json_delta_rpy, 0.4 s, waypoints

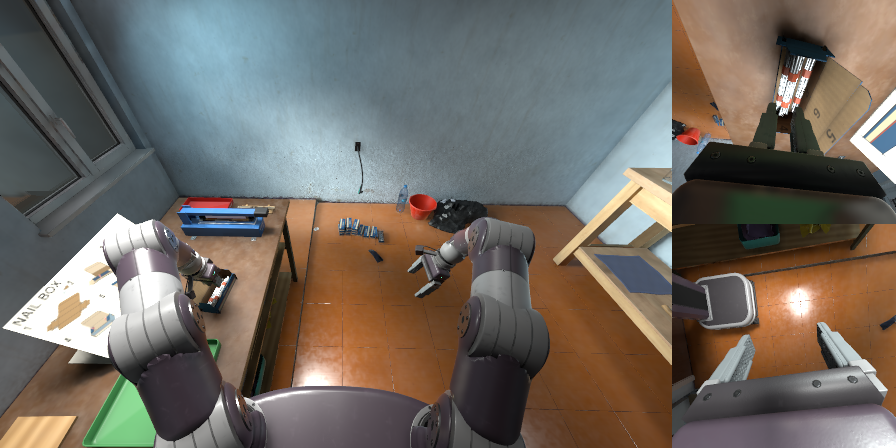R 506 -266 118, -2 42 -91, 100 6 0, 88. L 496 453 102, 25 0 -97, 8 100 2, 23. Base. Camera 26 3 850, 72 2 -69, 3 -100 0

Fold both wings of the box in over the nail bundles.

{"right": {"position": {"x": 0.6, "y": 0.0, "z": -0.3}, "rotation": {"roll": -0.1, "pitch": -0.1, "yaw": 0.0}}, "left": {"position": {"x": 13.7, "y": -78.4, "z": 32.5}, "rotation": {"roll": -5.1, "pitch": 8.5, "yaw": 21.4}}, "base": {"forward": -0.1, "left": 0.0, "turn_left": 0.0}}
